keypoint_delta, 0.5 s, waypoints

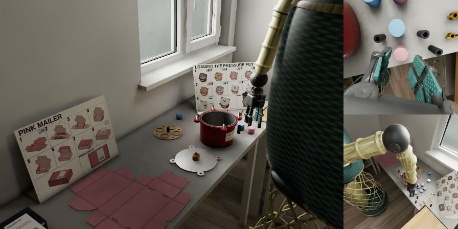R 433 727 1432, -1 100 0, 93 1 38, 48. Base. Camera 810, 0 44 90, 100 0 0

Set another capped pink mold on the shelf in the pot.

R498543504501500500501500500 B500500500
